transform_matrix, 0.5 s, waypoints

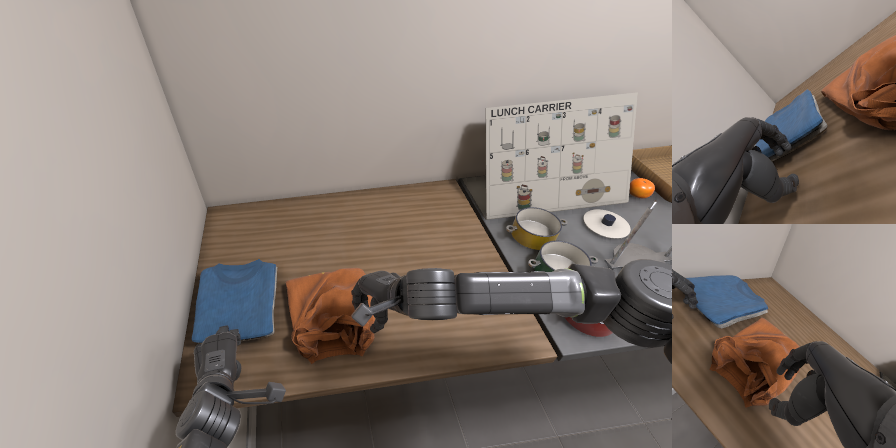R 605 115 107, 3 14 -99, 100 6 4, 35, tips 15 21 125, 24 72 125, 6 72 126, -10 40 66, -22 39 60. L 670 385 28, 42 -6 -91, -90 12 -42, 35, tips 15 -22 124, 24 -72 125, 7 -72 125, -10 -40 66, -22 -39 60. Base. Camera 226 296 764, 68 -23 -69, -35 -93 -4
right matrix: -0.065 0.998 0.029 0.605 0.988 0.060 0.140 0.115 0.138 0.037 -0.990 0.107; gripper: 0.035; thumb: 0.015 0.021 0.125; index: 0.024 0.072 0.125; middle: 0.006 0.072 0.126; ring: -0.010 0.040 0.066; little: -0.022 0.039 0.060
left matrix: -0.133 -0.899 0.418 0.670 -0.991 0.121 -0.056 0.385 0.000 -0.421 -0.907 0.028; gripper: 0.035; thumb: 0.015 -0.022 0.124; index: 0.024 -0.072 0.125; middle: 0.007 -0.072 0.125; ring: -0.010 -0.040 0.066; little: -0.022 -0.039 0.060
base: 0.000 0.000 0.000

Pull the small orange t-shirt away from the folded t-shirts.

right matrix: -0.065 0.997 0.029 0.605 0.988 0.060 0.140 0.115 0.138 0.037 -0.990 0.107; gripper: 0.036; thumb: 0.015 0.022 0.125; index: 0.024 0.072 0.126; middle: 0.007 0.072 0.125; ring: -0.010 0.041 0.066; little: -0.021 0.039 0.060
left matrix: -0.132 -0.899 0.418 0.676 -0.991 0.121 -0.055 0.375 -0.001 -0.421 -0.907 0.028; index: 0.024 -0.071 0.126; middle: 0.006 -0.073 0.125; little: -0.021 -0.039 0.060
